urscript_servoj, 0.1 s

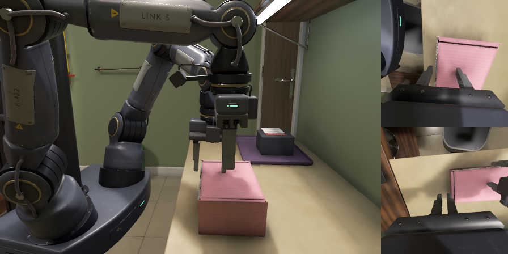R joints -21 22 -6 78 -17 85 5, 480 -176 176, 1 0 -100, -21 98 0, 11. L joints -30 35 10 88 -20 74 -30, 415 -18 93, -6 -1 -100, 98 21 -6, 58. Torso joints 326. Base. Camera 532 -602 341, -27 93 -24, 96 27 -1
servoj([-0.3621, 0.3847, -0.1131, 1.3673, -0.2962, 1.4781, 0.0844]) # right
rq_move(229) # right
servoj([-0.5152, 0.6068, 0.1822, 1.5292, -0.3446, 1.2943, -0.5284]) # left
rq_move(120) # left
set_torso([0.326])
set_base([0.000, 0.000, 0.0000])

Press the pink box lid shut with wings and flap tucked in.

servoj([-0.3615, 0.3863, -0.1132, 1.3649, -0.2958, 1.4792, 0.0837]) # right
servoj([-0.5069, 0.6158, 0.1812, 1.5328, -0.3409, 1.2844, -0.5344]) # left
set_base([0.000, 0.000, 0.0001])
